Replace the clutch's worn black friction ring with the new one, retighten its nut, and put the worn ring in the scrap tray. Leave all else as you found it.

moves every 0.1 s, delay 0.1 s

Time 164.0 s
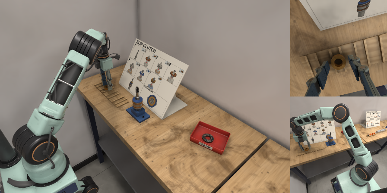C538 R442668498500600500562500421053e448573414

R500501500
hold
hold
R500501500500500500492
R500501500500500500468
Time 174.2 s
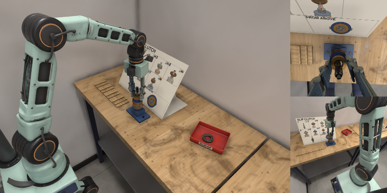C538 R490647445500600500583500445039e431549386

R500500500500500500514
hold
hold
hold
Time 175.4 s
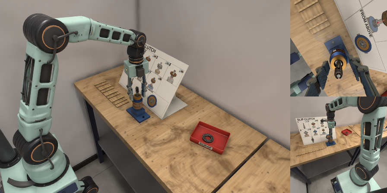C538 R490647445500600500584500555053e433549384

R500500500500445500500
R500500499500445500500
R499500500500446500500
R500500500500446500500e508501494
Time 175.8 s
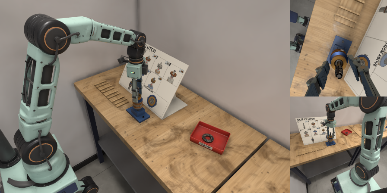C538 R490647445500600500516500599053e435549382

R500500500500445500500
R501500500500445500500
R500500500499445500500
R500501500499446500500
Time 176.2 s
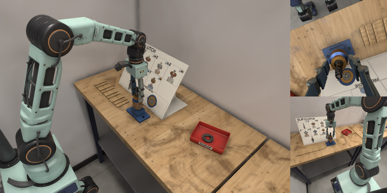C538 R490647445500600500438500579053e437549380

R500501500500445500500
R500500500500446500500
R500500500500446500500
R501500500500444500500
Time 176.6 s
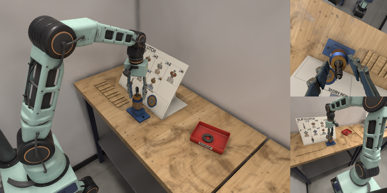C538 R490647445501600500400500509053e440549378

R501500500500445500500
R500500500500446500500
R500500500500445500500
R500500500500446500500
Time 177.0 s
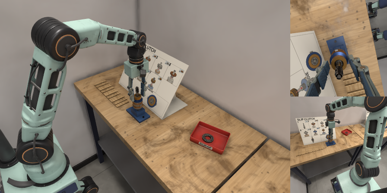C538 R490647445500600500427500432053e442550376

R500500500500446500500
R500500500500445500500e511503493
R500500500500445500500
R500500500500444500500
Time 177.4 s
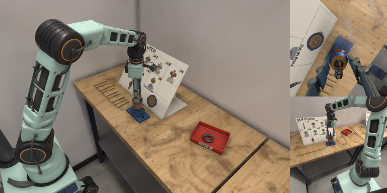C538 R490647445500600500499500400053e446551374

R499500500500444500500
R500500500500446500500
R500500500500457500500
R500501500500480500500
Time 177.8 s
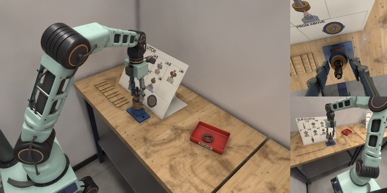C538 R490647445500600500572500430053e450552371

R500500500
hold
R500500500500501500469
hold
R500500500500500500500
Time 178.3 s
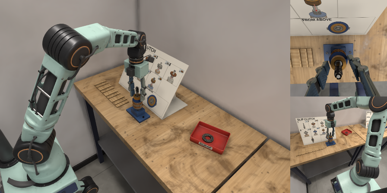C538 R490647445500600500578500438053e451553370

hold
hold
hold
hold
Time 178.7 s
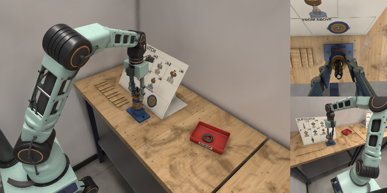C538 R490647445500600500578500438039e451553370

hold
R500500500500523500500
R500500500500546500500
R500500500500554500500
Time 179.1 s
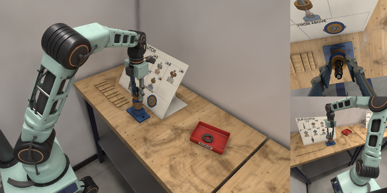C538 R490647445500600500562500422039e450552371

R500500500500555500500
R500500500500554500500
R500500500500554500500
R500500500500556500500
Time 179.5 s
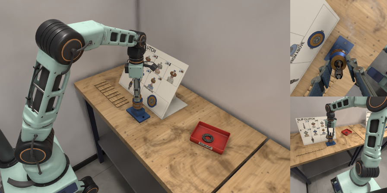C538 R490647445500600500485500401039e446551374

R500500500500556500500
R500500500500554500500
R501499500500554500500
R501499500500555500500
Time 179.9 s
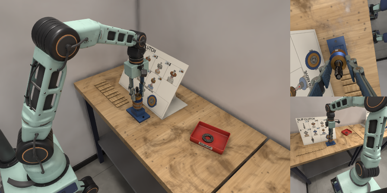C538 R490647445500600500417500445039e442550376

R500499500500555500500
R500500500500555500500
R500500500500555500500
R500500500500555500500
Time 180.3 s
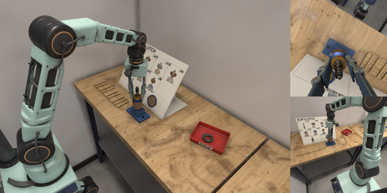C538 R490647445500600500403500524039e440549379

R500500500500555500500
R501500500500554500500
R501500501500554500500
R500500501500556500500
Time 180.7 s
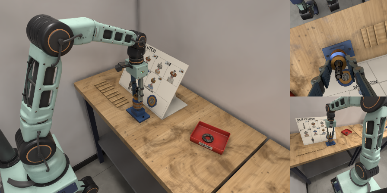C538 R490647445500600500451500587039e437549381

R500500501500555500500
R500500500500554500500
R500500500500555500500
R500500500500555500500
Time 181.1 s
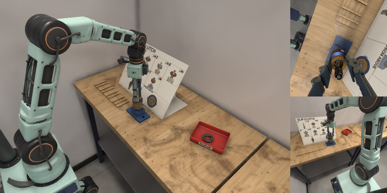C538 R490647445500600500531500595039e435549383

R500500500500555500500e498500501
R500500500500555500500
R501500500500555500500
R500500500500556500500
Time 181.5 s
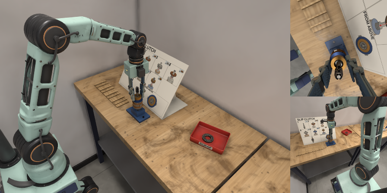C538 R490647445500600500591500542039e434549384

R500500500500555500500
R500500500500555500500
R500500500500552500500
R500500500500531500500
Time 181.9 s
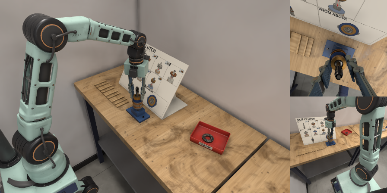C538 R490647445500600500592500461039e432549386

R500500500500511500500
hold
hold
R500500500500500500514
hold
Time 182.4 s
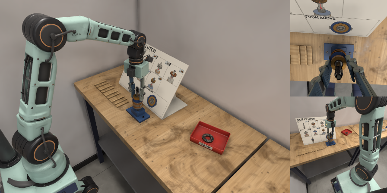C538 R490648445500600500583500445039e431549386

hold
hold
R500500500500496500500
R501500500500477500500
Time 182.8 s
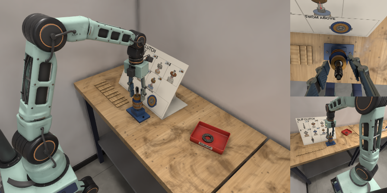C538 R490648445500600500583500445053e431549386

R501500500500457500500
R500500500500447500500
R500500500500446500500
R500500500500446500500
